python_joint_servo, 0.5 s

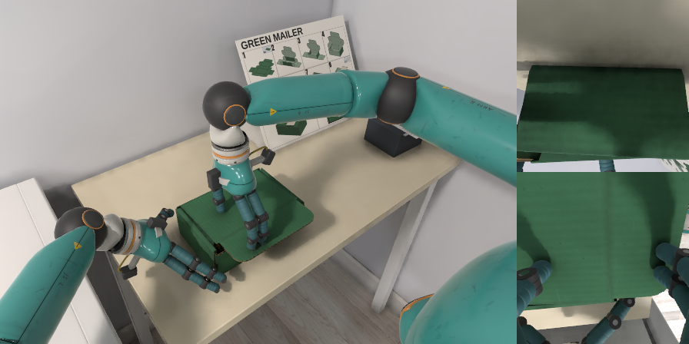R joints 113 31 -69 81 -87 96 75, 500 33 102, -8 0 -100, -100 1 8, 96, tips 0 -57 145, 12 56 147, -12 56 146. L joints 82 61 -60 85 -56 59 20, 553 95 30, -6 -76 -65, 100 -8 0, 126, tips 0 102 125, 12 -102 128, -12 -102 129. Torso joints 385. Base. Camera 108 308 617, 60 -49 -64, -62 -78 2
right.servo_j([1.973, 0.546, -1.199, 1.418, -1.511, 1.683, 1.313])
right.gripper.move(0.096)
right.move_thumb(0.000, -0.057, 0.145)
right.move_index(0.012, 0.056, 0.147)
right.move_middle(-0.012, 0.056, 0.146)
left.servo_j([1.431, 1.073, -1.043, 1.476, -0.972, 1.023, 0.341])
left.gripper.move(0.126)
left.move_thumb(0.000, 0.102, 0.125)
left.move_index(0.012, -0.102, 0.128)
left.move_middle(-0.012, -0.102, 0.129)
torso.move(0.385)
base.move(0.000, 0.000, 0.000)

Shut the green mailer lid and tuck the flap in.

right.servo_j([1.972, 0.546, -1.199, 1.419, -1.512, 1.681, 1.314])
right.move_index(0.012, 0.056, 0.146)
left.servo_j([1.433, 1.056, -1.054, 1.468, -0.963, 1.008, 0.336])
left.move_thumb(0.000, 0.101, 0.126)
left.move_index(0.012, -0.103, 0.128)
left.move_middle(-0.012, -0.103, 0.128)
